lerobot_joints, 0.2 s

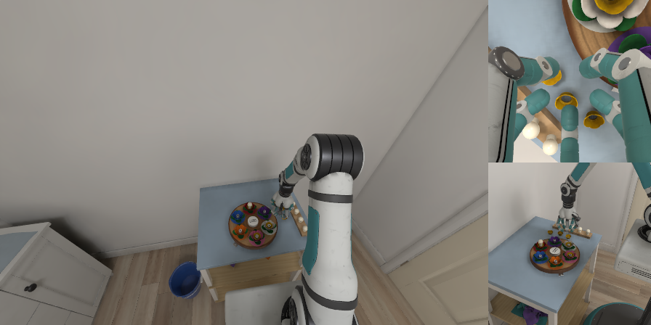R joints 11 32 114 0 34 -19, 528 -92 93, 0 0 -100, 99 14 0, 41, tips 0 -29 146, 27 -9 146, 17 23 146, -17 23 146, -27 -9 146. Torso joints 676. Base. Camera 27 176 873, 77 -10 -63, -13 -99 0
{"j1.pos": 11.2, "j2.pos": 32.3, "j3.pos": 114.3, "j4.pos": 0.0, "j5.pos": 33.5, "j6.pos": -19.3, "grip.pos": 26, "thumb_x.pos": 0.0, "thumb_y.pos": -28.6, "thumb_z.pos": 146.4, "index_x.pos": 26.7, "index_y.pos": -8.9, "index_z.pos": 146.4, "middle_x.pos": 16.5, "middle_y.pos": 23.2, "middle_z.pos": 146.3, "ring_x.pos": -16.6, "ring_y.pos": 23.0, "ring_z.pos": 146.4, "little_x.pos": -26.7, "little_y.pos": -8.7, "little_z.pos": 146.2, "t1.pos": 676.0, "forward.pos": 0.0, "left.pos": 0.0, "turn_left.pos": 0.0}

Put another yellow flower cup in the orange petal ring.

{"j1.pos": 14.3, "j2.pos": 35.6, "j3.pos": 111.6, "j4.pos": -0.1, "j5.pos": 32.9, "j6.pos": -21.2, "grip.pos": 28, "thumb_x.pos": 0.0, "thumb_y.pos": -30.3, "thumb_z.pos": 146.4, "index_x.pos": 28.0, "index_y.pos": -9.3, "index_z.pos": 146.4, "middle_x.pos": 17.3, "middle_y.pos": 24.2, "middle_z.pos": 146.3, "ring_x.pos": -17.2, "ring_y.pos": 24.1, "ring_z.pos": 146.3, "little_x.pos": -27.8, "little_y.pos": -9.1, "little_z.pos": 146.2, "t1.pos": 675.9, "forward.pos": 0.0, "left.pos": 0.1, "turn_left.pos": 0.0}
